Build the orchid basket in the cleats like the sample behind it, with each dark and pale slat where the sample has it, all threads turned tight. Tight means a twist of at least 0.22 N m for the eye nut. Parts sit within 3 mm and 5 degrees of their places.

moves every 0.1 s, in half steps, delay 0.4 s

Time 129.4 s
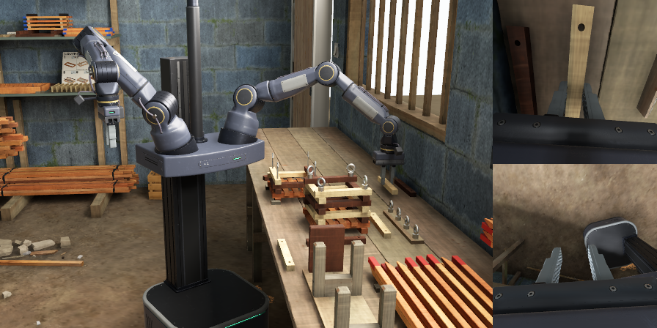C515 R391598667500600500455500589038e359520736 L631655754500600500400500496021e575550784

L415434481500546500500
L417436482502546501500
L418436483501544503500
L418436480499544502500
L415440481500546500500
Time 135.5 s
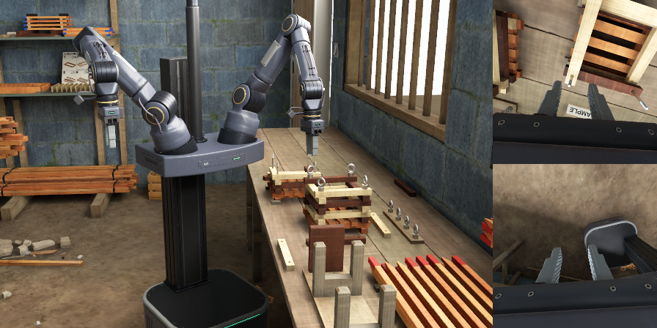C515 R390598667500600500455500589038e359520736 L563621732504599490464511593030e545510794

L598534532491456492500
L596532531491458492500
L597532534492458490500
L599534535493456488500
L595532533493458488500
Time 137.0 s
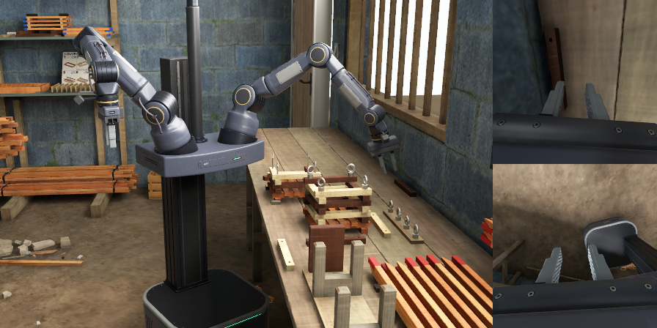C515 R391598667500600500455500589038e359520736 L642648760532595500405532499030e571539784

hold
hold
hold
hold
hold
L497498501
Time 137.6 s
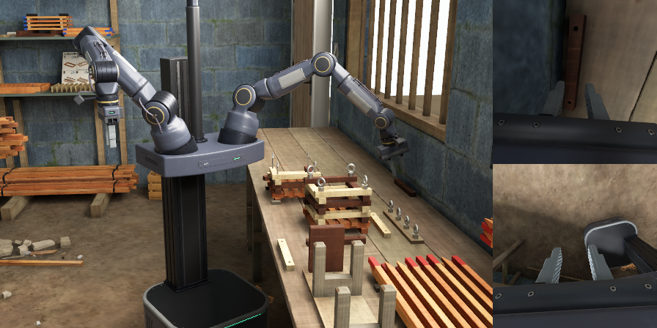C515 R391598667500600500455500589038e359520736 L648650762532595503406532490030e573544783

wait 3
L511514502501500503500
L521532504500500504500
L521544504
L517544504499500502500
L511536502
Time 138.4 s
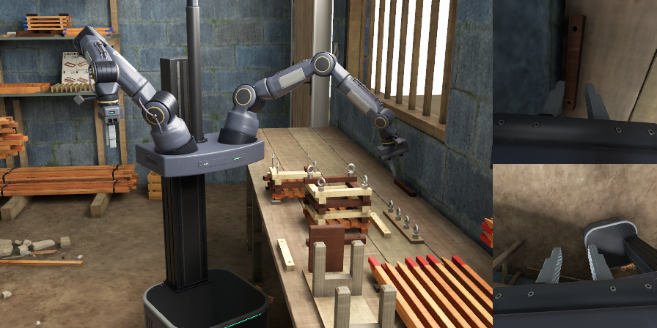C515 R391598667500600500455500589038e359520736 L648651762532595503406532490030e574546783

L508528503
L506520502
L503512502
hold
hold
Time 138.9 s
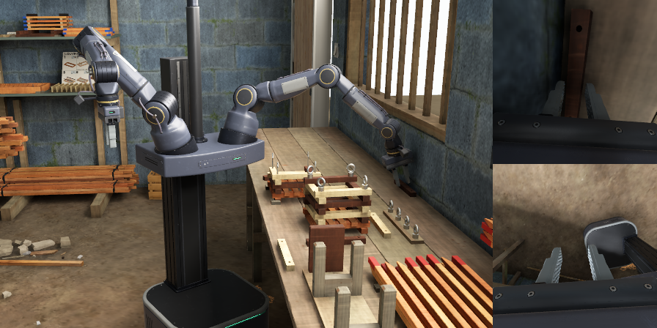C515 R391598667500600500455500589038e359520736 L653662762530596503405530490030e578557783

L494500501501500503500
L488500500500500507500
L482500498500500512500
L479500499497500515500
L477500499497500519500
L476500501498500522500
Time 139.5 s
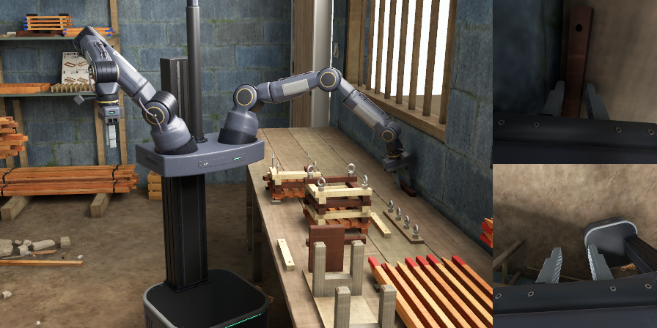C515 R391598667500600500455500589038e359520736 L653664762528596503405528490030e578559783

L475500498498500522500
L475498498499500521500
L479496499499500516500
L486496500497500512500
L492498502498500506500
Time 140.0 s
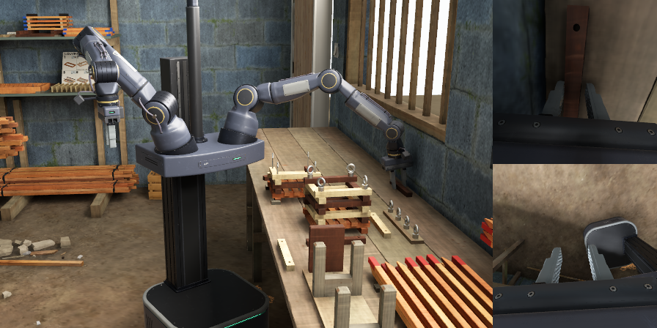C515 R391598667500600500455500589038e359520736 L647664762512599501401512490030e580563786

hold
hold
L498498499500500500470
hold
hold
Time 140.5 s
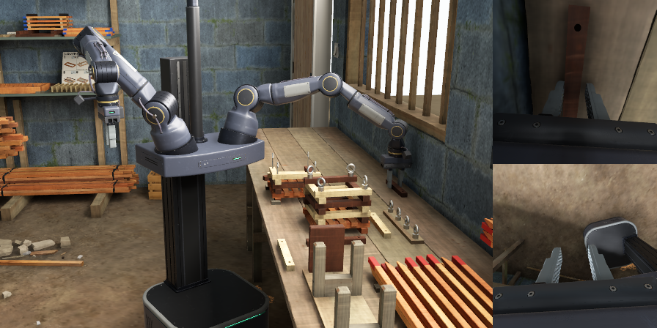C515 R391598667500600500455500589038e359520736 L643664762500600500401500489030e580565786

L499498502
hold
hold
hold
hold
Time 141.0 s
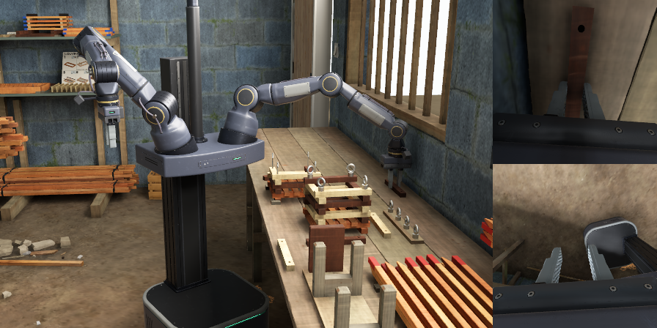C515 R391598667500600500455500589038e359520736 L643664761500600500401500490021e580565786

L497478501
L493456500
L482436498
L473426497
L466426494
L464436493
L469450497
L478462498
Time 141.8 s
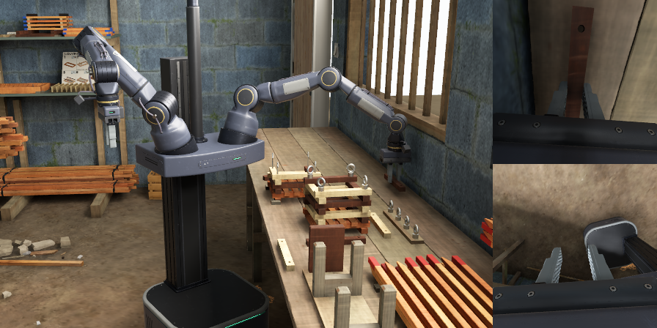C515 R391598667500600500455500589038e359520736 L641654761501600500401501489021e578553788

L488482500
L496494500
hold
L499498502
hold
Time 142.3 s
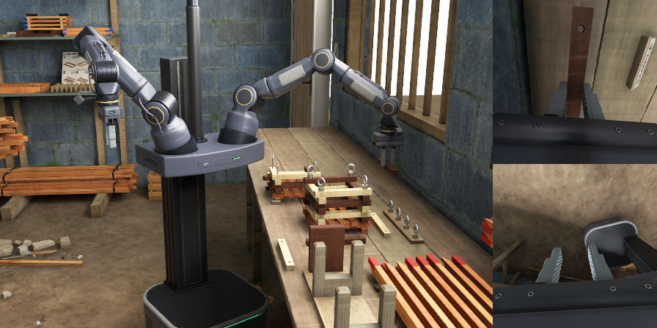C515 R391598667500600500455500589038e359520736 L633640759500600500401500489021e572541789

L499498502 B503493504
B507480511
B512467518
B517457523
B520449527
B521444530
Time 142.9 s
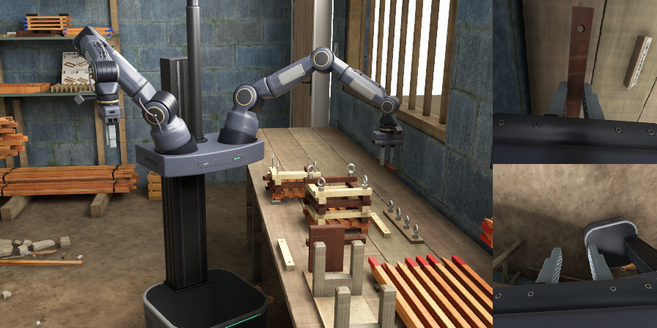C515 R391597666500600499454501589038e357520732 L633640760500600500401500489021e570541788

B521445530
B520450527
B517457523
B512469517
B507481511
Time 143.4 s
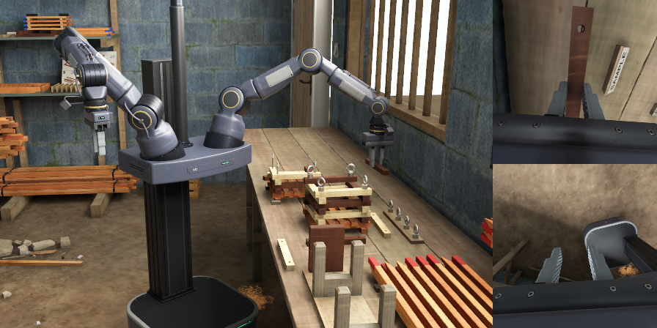C515 R388598636500600500446500584038e348520698 L619640753500600500402500479021e554541775

B503493504
B504495504
B509491508
B516483514
B522477520
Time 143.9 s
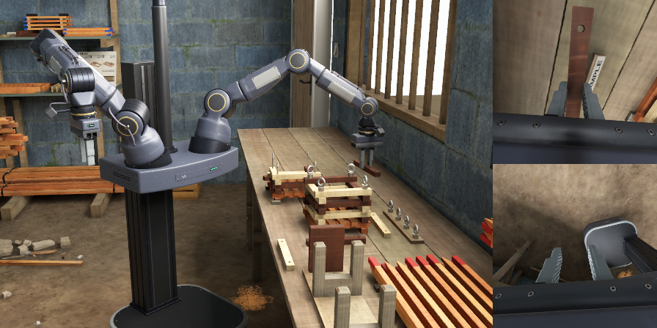C515 R388598616500600500440500580038e345520679 L611640748500600500404500473021e546541767

B528471525
B533467529
B536463532
B540459536
B544456539
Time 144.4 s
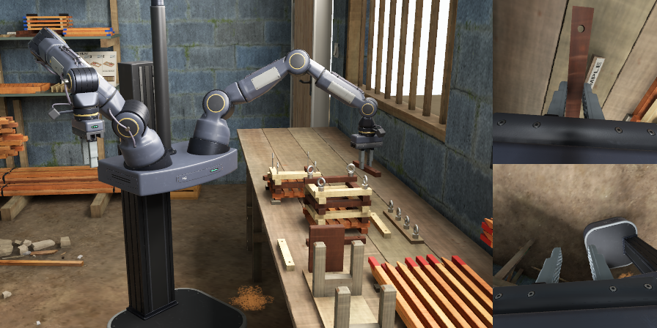C515 R394598603500600500436501577038e349520660 L610640747500600500405500468021e544541761

B546454540
B547452541
B548452542
B550451544
B550451544
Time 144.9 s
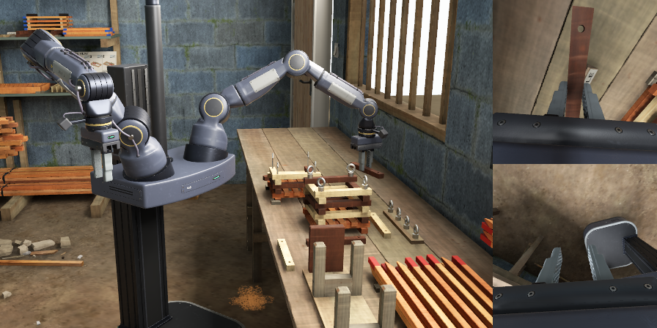C515 R415598569500600500426500568038e363520618 L609640740500600500411500455021e542541745

B547452542
B544455539
B542458537
B538461534
B534465530
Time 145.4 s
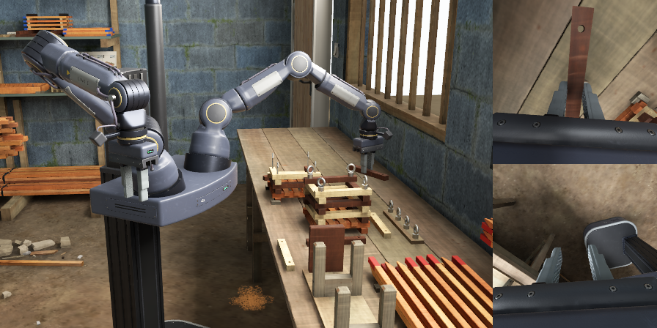C515 R446598531500600500416500555038e386520572 L610640732500600500419500441021e542541726

B529470526
B525475522
B519481517
B512487511
B506493506
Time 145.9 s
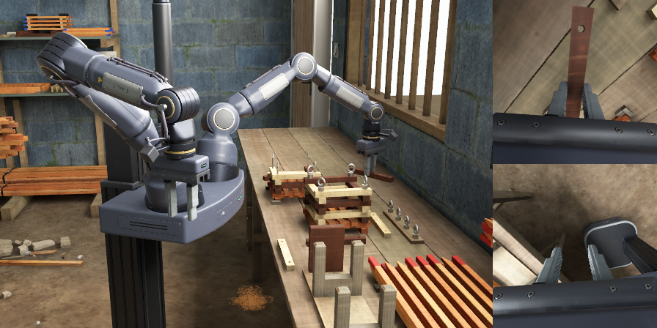C515 R474598506500600500410500544038e408520540 L611640726500600500427500431021e544541712

hold
hold
hold
hold
hold
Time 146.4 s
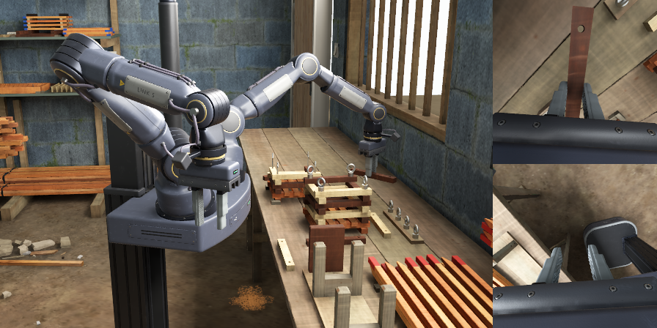C515 R485598497500600500408500539038e416520530 L611640724500600500431500428021e545541708

hold
hold
L492474502500498500500
L480450506500494500500
L452444515500484500500
